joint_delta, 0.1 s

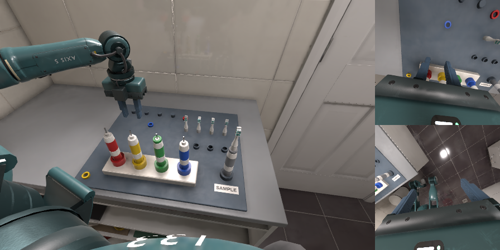R joints -19 137 37 103 -46 88 -145, 395 -271 341, 0 0 -100, 0 -100 0, 110. L joints 105 79 -103 106 -86 91 -133, 403 409 138, -1 0 -100, 34 -94 0, 36. Torso joints 352. Base. Head 29 42. Camera 103 40 486, 65 36 -67, 48 -88 0

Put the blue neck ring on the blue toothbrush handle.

R499499499503499497501500 L462436476403494438464500 T502 B500500500 E499500
